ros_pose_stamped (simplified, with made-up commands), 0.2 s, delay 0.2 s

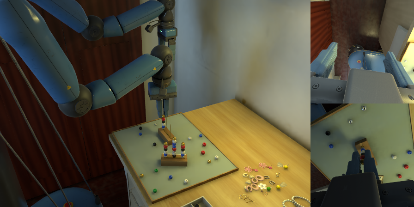R 495 -100 99, 0 0 -100, 98 -19 0, 11. L 645 204 197, 0 0 -100, 0 -100 0, 94. Base. Camera 141 -957 695, 30 80 -51, 93 -37 -3
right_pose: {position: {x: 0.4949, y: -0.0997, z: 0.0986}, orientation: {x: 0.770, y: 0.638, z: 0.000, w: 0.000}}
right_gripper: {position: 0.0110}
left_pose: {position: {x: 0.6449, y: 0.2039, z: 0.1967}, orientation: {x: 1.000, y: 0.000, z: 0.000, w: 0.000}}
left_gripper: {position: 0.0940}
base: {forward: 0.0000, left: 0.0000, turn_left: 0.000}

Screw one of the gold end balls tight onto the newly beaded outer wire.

right_pose: {position: {x: 0.4977, y: -0.1013, z: 0.0982}, orientation: {x: 0.859, y: 0.511, z: 0.000, w: 0.001}}
right_gripper: {position: 0.0082}
left_pose: {position: {x: 0.6452, y: 0.2038, z: 0.1965}, orientation: {x: 1.000, y: 0.000, z: 0.000, w: 0.000}}
